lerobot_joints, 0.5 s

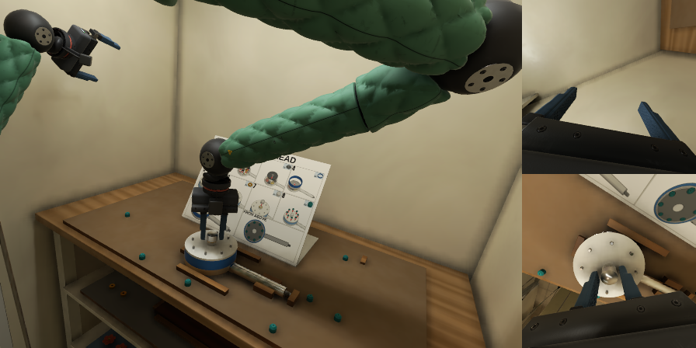R joints 61 82 -106 132 -126 61 50, 406 -426 91, 0 0 -100, 16 -99 0, 36. L joints 13 -5 -29 136 -11 -73 65, 665 -44 473, 93 -31 -22, 0 58 -82, 110. Torso joints 926. Base. Camera -244 -488 486, 95 -6 -32, -2 -99 12
{"right_j1.pos": 60.9, "right_j2.pos": 82.2, "right_j3.pos": -106.1, "right_j4.pos": 131.7, "right_j5.pos": -126.5, "right_j6.pos": 61.3, "right_j7.pos": 50.5, "right_grip.pos": 33, "left_j1.pos": 13.2, "left_j2.pos": -4.9, "left_j3.pos": -29.0, "left_j4.pos": 135.7, "left_j5.pos": -10.8, "left_j6.pos": -72.7, "left_j7.pos": 64.8, "left_grip.pos": 100, "t1.pos": 925.8, "forward.pos": 0.0, "left.pos": 0.0, "turn_left.pos": 0.0}

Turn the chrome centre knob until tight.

{"right_j1.pos": 64.2, "right_j2.pos": 82.2, "right_j3.pos": -109.5, "right_j4.pos": 131.8, "right_j5.pos": -126.5, "right_j6.pos": 61.1, "right_j7.pos": -14.4, "right_grip.pos": 33, "left_j1.pos": 13.3, "left_j2.pos": -4.9, "left_j3.pos": -29.0, "left_j4.pos": 135.7, "left_j5.pos": -10.8, "left_j6.pos": -72.8, "left_j7.pos": 64.8, "left_grip.pos": 100, "t1.pos": 924.7, "forward.pos": 0.0, "left.pos": 0.0, "turn_left.pos": 0.0}
